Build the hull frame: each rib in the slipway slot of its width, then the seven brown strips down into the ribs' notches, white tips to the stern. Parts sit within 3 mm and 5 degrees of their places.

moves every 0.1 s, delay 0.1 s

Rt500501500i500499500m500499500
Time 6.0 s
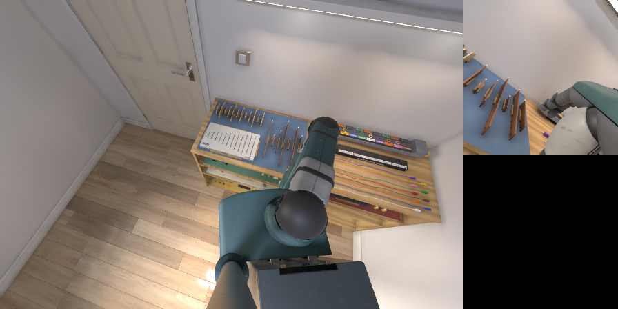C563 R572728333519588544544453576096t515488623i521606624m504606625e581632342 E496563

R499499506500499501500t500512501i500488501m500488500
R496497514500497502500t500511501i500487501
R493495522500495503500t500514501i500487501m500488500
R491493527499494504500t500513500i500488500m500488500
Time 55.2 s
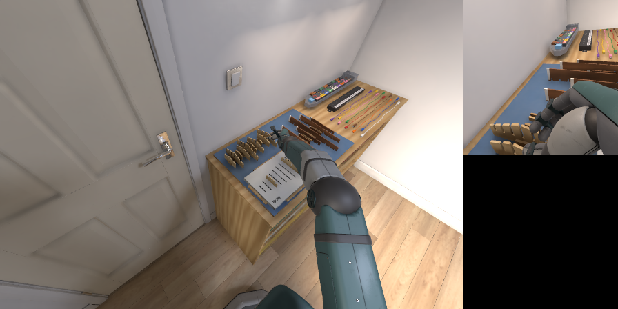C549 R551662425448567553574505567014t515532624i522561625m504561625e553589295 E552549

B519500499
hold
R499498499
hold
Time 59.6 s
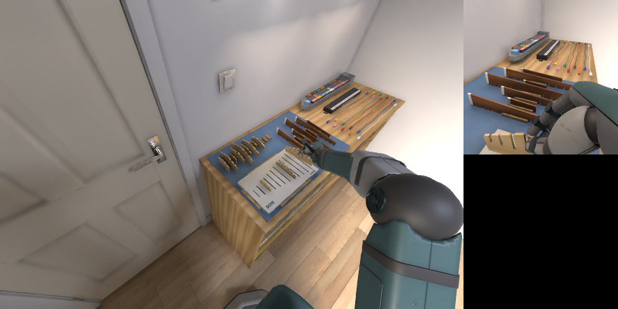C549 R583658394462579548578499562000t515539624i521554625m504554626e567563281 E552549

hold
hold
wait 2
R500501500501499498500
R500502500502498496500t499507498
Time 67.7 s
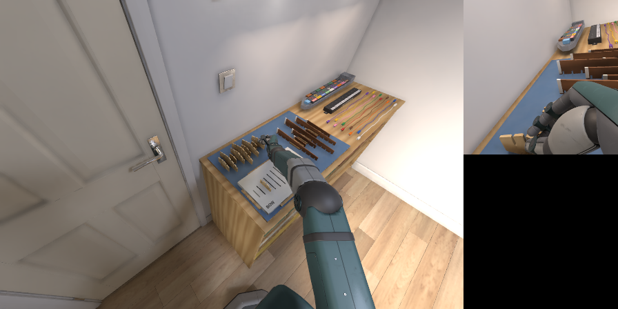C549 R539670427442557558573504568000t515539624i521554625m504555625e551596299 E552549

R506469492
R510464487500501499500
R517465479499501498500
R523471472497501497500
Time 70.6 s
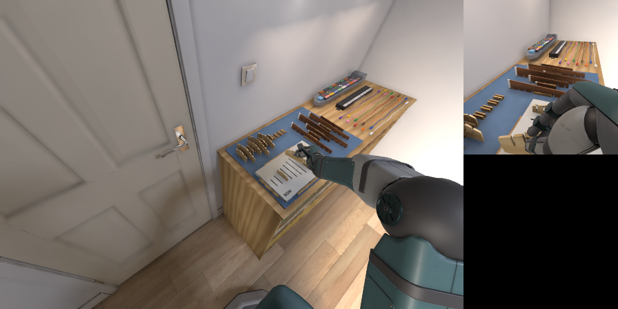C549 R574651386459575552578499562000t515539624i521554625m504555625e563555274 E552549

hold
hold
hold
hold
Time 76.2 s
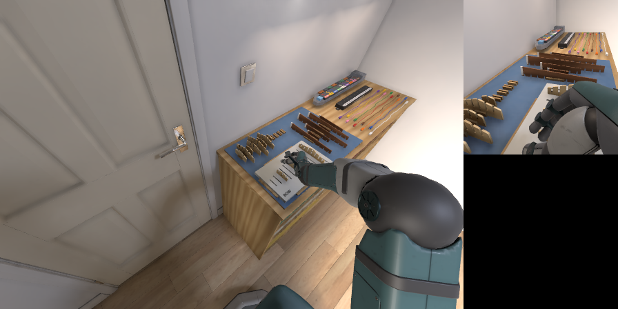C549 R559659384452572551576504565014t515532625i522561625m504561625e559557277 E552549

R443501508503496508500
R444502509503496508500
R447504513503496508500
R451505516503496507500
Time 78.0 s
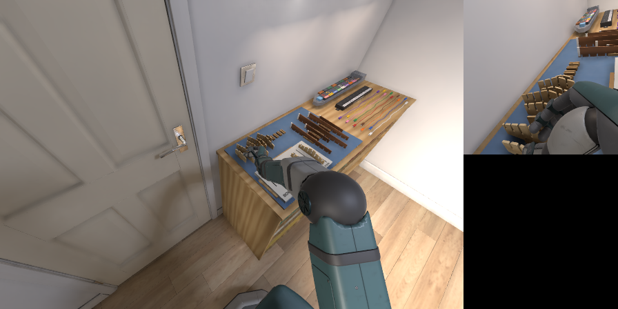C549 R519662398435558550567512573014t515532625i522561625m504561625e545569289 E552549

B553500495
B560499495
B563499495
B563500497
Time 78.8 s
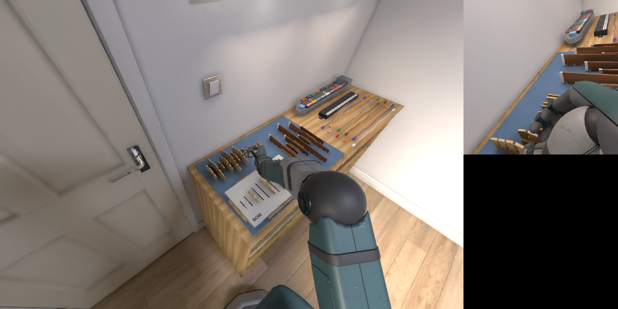C549 R518663398435558549567512573014t515532625i522561625m504561625e543570287 E552549

hold
hold
hold
hold
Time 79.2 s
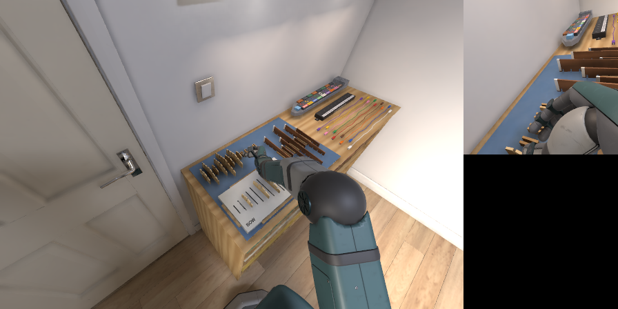C549 R518663398435558549567512574014t515532625i522561625m504561625e543570287 E552549

hold
hold
R497504502
R495510506500499500500
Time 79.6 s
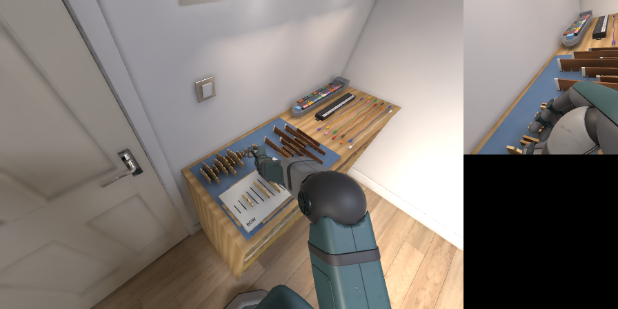C549 R518663398435558550567512573014t515532625i522561625m504561625e543570287 E552549

R492516509
R490519511500499500500
R490518510
R492515509500499500500
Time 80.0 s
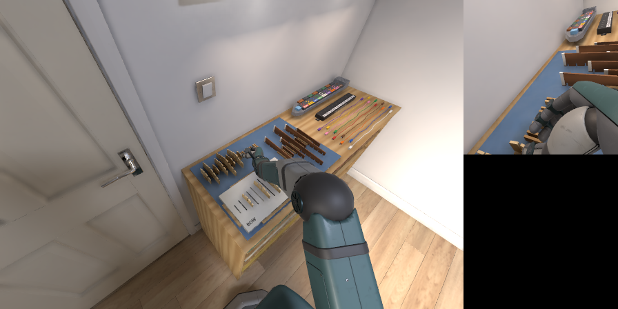C549 R515668401435558549566512574014t515532625i522561625m504561625e541575290 E552549

R495510506
R498507504t500506500i500495500m500495500
R499503502
R499502500t500506500i500495500m500495500
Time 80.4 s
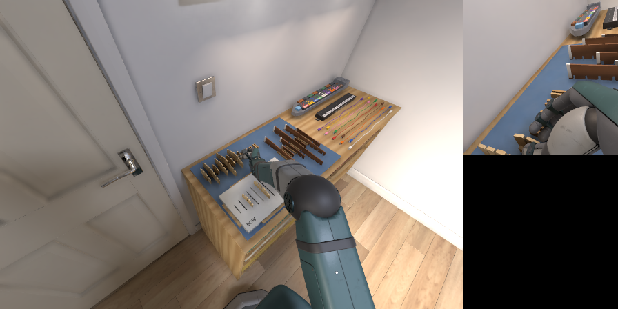C549 R513673404434558548565512575012t515533625i522560625m504561625e540581293 E552549

R498500499t500506500i500494500m500495500
Rt500506500i500495500m500495500
R499500500500500500500t500502500i499498500m500497500
Rt501507497i499497498m500499498
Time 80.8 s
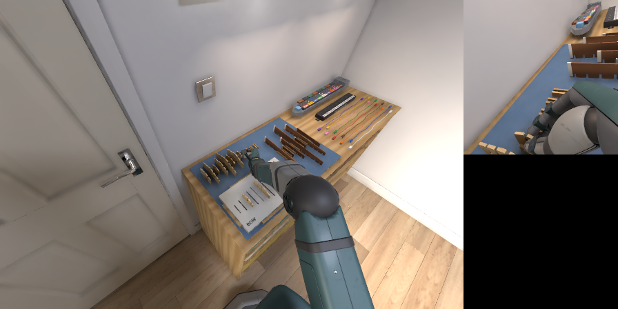C549 R512674404434558548565512575001t515538626i522554626m504554626e540581293 E552549

Rt501511496i499495498m500498498
Ri500495498
Rt501509497
R500497499
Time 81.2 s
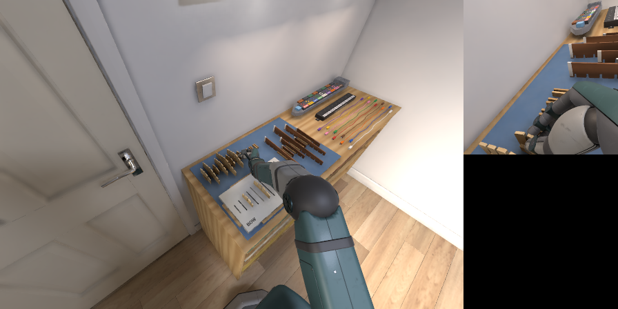C549 R512674404434558548565512575000t515540625i521555626m504555625e540581293 E552549

R500492499
R502483497
R504476495
R509467491500501500500
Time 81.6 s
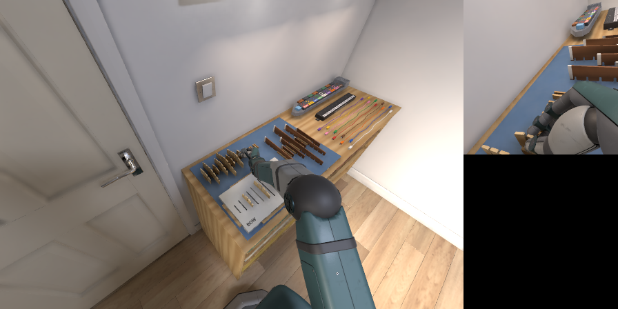C549 R512669403434558548565512575000t515540625i522555626m504555625e540577291 E552549

R516463488500501499500
R529467487499502497500
R540478488498503495500
R548488490497504494500
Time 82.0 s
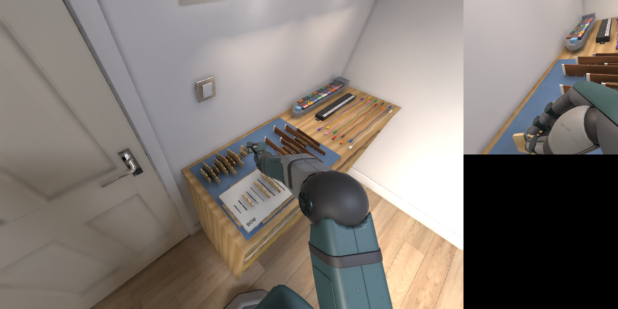C549 R519657399436559549567511574000t515540624i522555626m504555625e544567286 E552549

R551495491497504494500
R552499491497504493500
R553500492497504493500
R553499492497504493500
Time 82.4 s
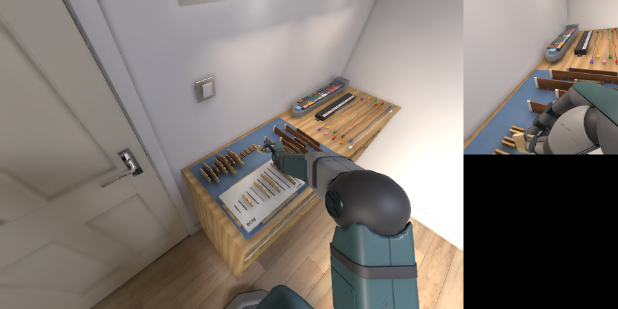C549 R540654396444566550571508570000t515540624i522555626m504555625e551561282 E552549

R554498492497504493500
R554499492497504493500
R553500492498504494500
R546499493498503495500
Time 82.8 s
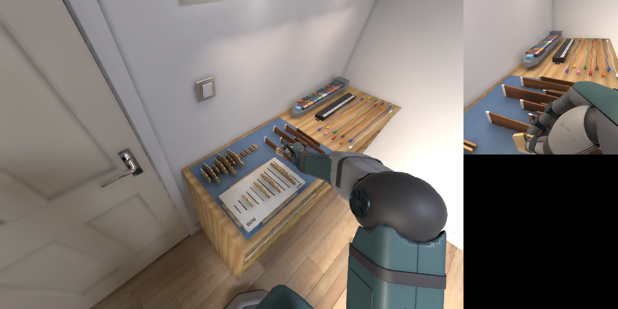C549 R564654392455574550576503565000t515540624i522555626m504555625e561559279 E552549

R538499494498502495500
R529499495499502496500
R520500497499501498500
R511500498499501499500t500508497i499494497
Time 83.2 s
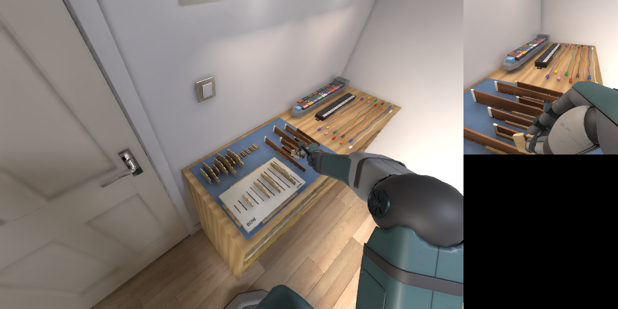C549 R579654390461577550578499562000t515540624i522555626m504555625e565559278 E552549

hold
hold
hold
hold
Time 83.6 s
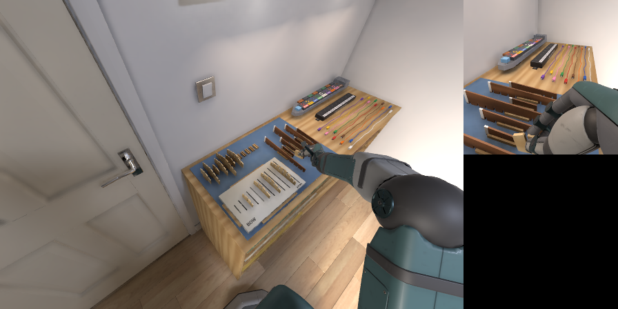C549 R580654390462578549578499562000t515540624i521555625m504555625e566559278 E552549

hold
R499500500 B498500499
B491500500
R499499500 B480500500
B468500501
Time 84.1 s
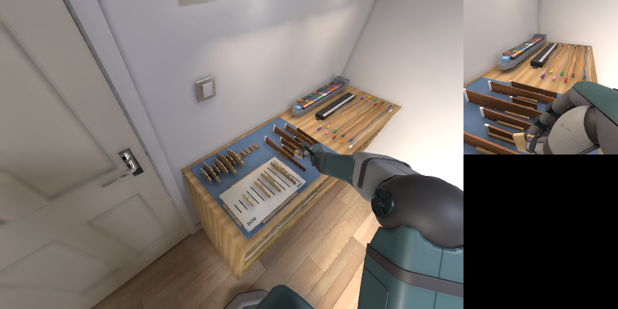C549 R580655390461578549578500562000t515540624i521555625m504555626e566559278 E552549

B459500501
B450500502
B443500502
Rt500507498m500496498 B436500502
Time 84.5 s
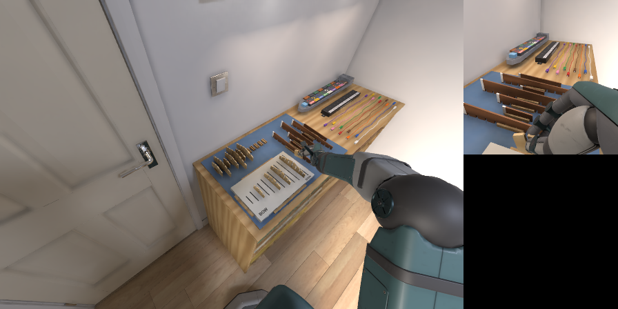C549 R580654390461578549578499562000t515540624i521555625m504555626e565559278 E552549

B432500502
B429500502
B428500502
B429500501
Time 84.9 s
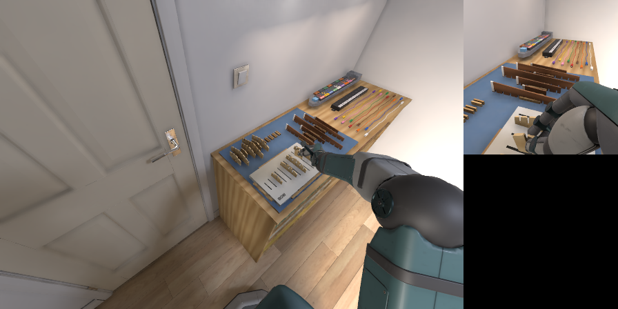C549 R580654390461578549578499562000t515540624i521554625m504555625e569559280 E552549

B432500501
B436500501
B441500502
B448500501
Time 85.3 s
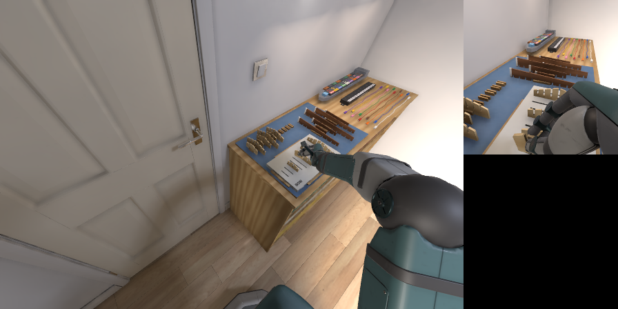C549 R580654390461578549578499562000t515540624i521554625m504555625e568559280 E552549

B457500501
B467500501
B477500501
B488500500
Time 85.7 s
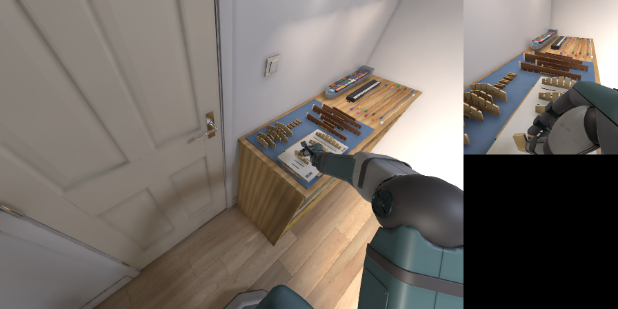C549 R580654390462578550578499562000t515540624i521554625m504555625e567559279 E552549

hold
hold
hold
hold
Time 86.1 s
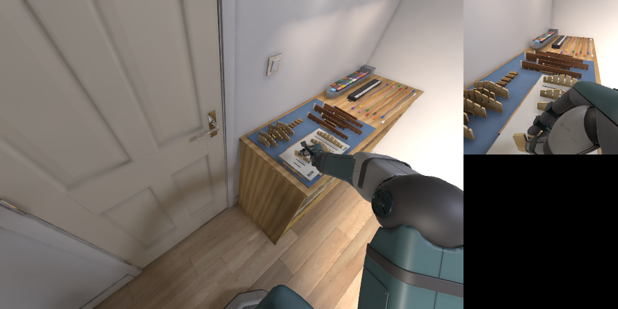C549 R580654390461578549578499562000t515540624i521554625m504555625e565559278 E552549

hold
hold
R501505500
R503511500499500500500
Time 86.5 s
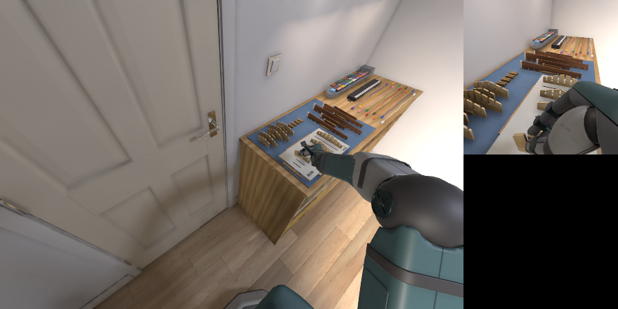C549 R580655390461578549578499562000t515540624i521554625m504555625e566559278 E552549

R505518500498500499500
R506522501
R505521500499500499500
R504518500t501508498i500495499
